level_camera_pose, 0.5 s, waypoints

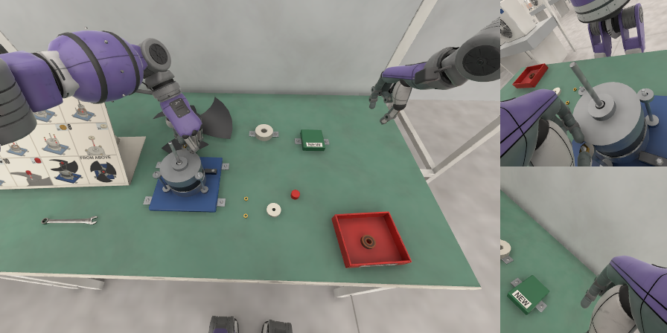R 304 335 393, 0 100 0, -15 0 99, 22, tips 15 21 124, 15 73 126, 7 43 74, -10 40 66. L -173 448 377, -8 100 0, -71 -5 70, 5, tips 18 -32 106, 18 -62 108, 6 -43 72, -10 -40 64. Base. Head 4 55. Camera 536, 0 82 57, 100 0 0
R576584348500600500485500599022t500500500i500500500m500500500r500500500 L457612344492600500429495570005t500500500i500500500m500500500r500500500 B500500500 E500500

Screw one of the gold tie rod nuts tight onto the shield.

R576583348i500499500m500501499 L456612345496600494404495474005m500500502r500500501
